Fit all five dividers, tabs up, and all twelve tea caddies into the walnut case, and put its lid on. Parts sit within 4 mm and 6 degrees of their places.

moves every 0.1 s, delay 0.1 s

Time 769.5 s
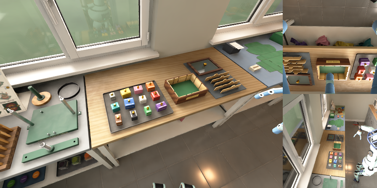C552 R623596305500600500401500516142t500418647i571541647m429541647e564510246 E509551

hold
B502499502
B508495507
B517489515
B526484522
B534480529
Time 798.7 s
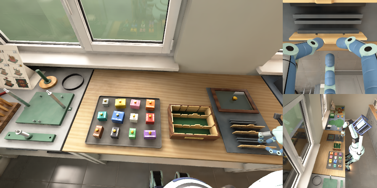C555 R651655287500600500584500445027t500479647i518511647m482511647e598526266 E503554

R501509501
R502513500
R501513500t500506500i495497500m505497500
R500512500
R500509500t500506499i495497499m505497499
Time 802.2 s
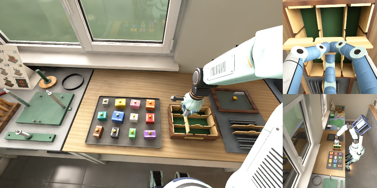C555 R558645323500600494558505582000t500494645i505502645m491506646e555515271 E503554

hold
R500503501501499499500
R499506501501498498500
R499507501500498498500
R499507500
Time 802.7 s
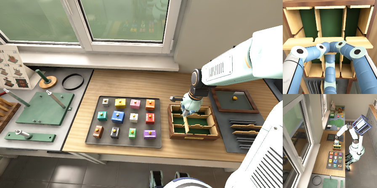C555 R557646323501600495556503583000t500494645i505502645m491506646e554516272 E503554

R500505501
R501503503
R501503502501500500500
R500504500502500500500
R500504499502500500500
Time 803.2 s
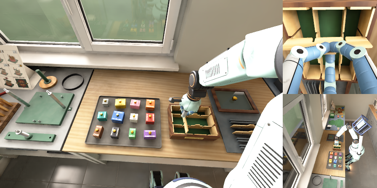C555 R557649324502600495556503583000t500494645i505502645m491506646e554517274 E503554

R500504500502500500500
R500503500
hold
hold
R500501500502500499500
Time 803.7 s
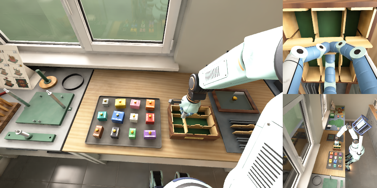C555 R557650324502600498556501583000t500494645i505502645m491505646e554517274 E503554

R500503499503501499500
R500505499502501500500
R500506500502500500500
R500508500
R500510500
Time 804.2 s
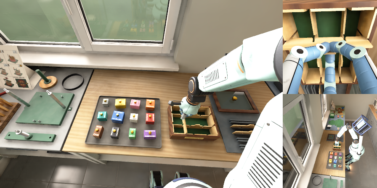C555 R557652323503600501556497583000t500494645i505502645m491505646e554517274 E503554

R500513500
R500515500
R500516500
R500515500
R500511500
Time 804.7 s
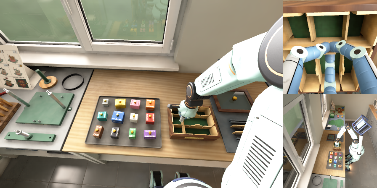C555 R557659323503600502556497583000t500494645i505502645m491505646e554521280 E503554

R500507500
R500504500
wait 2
Rt500513492i484491488m518489488
Rt500499500i499500500m501500500
Rt500498500i502501500m498501500
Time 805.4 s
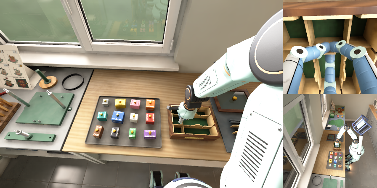C555 R557663323503600502556497583000t500493645i506502645m491506646e554522283 E503554

Rt500496500i503502500m497502500
Rt500493500i508505500m494504499
Rt500492500i508506500m493504499
Rt500493501i507505501m496502500
Rm499500501
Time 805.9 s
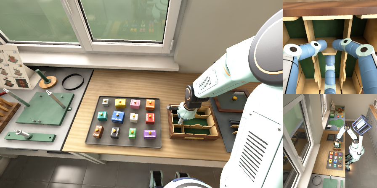C555 R557663323503600502556497583017t500484646i514507646m484510646e554523283 E503554

R500494500
R500483500m501499500
R510476498500496500500t500497500i503502500m498501499
R528474494500489500500m498501500
R544480491499482501500
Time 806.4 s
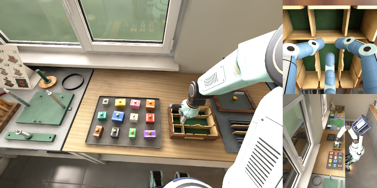C555 R561655323503600502552496585023t500480646i517510646m483510646e555519278 E503554

R555490489499476501500
R559498488499471500500
R561500487500468499500
R561500487499466499500
R561501487499464500500
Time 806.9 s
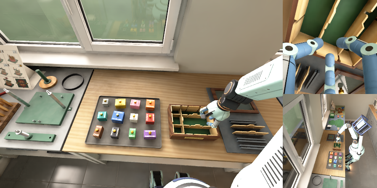C555 R591651316501600503504497600026t500479646i519511646m482510647e566517271 E503554

R561501487499464500500
R561501487499465499500
R561501488499466498500
R561501487499467499500
R558502488499471499500
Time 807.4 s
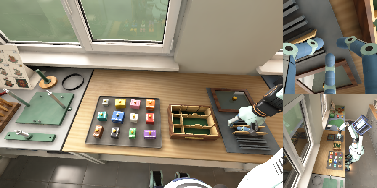C555 R624651309499600501442499581026t500479646i519511646m482510647e581521272 E503554

R557504488499474499500
R546506490499480499500
R530510494500488499500
R516509497500495498500
R506504499
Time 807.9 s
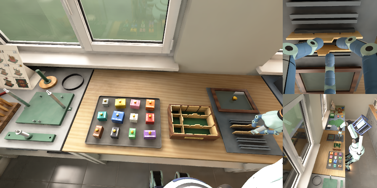C555 R648654304499600500416499555027t500479646i519511646m482510647e596529272 E503554

R501501500500500499500
hold
hold
R499504500
R499509499500499500500
R500513499
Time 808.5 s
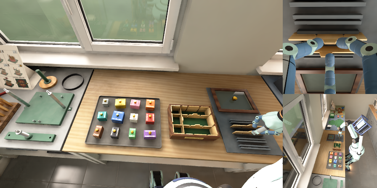C555 R649656304500600500416500555027t500479646i519511646m482510647e598530273 E503554

R500514500t500505500i496498500m505497500
R500512501
R500509500t500505500i496498500m505497499
R500505500t500505500i496498500m505497499
Rt500505500i496498500m505497500
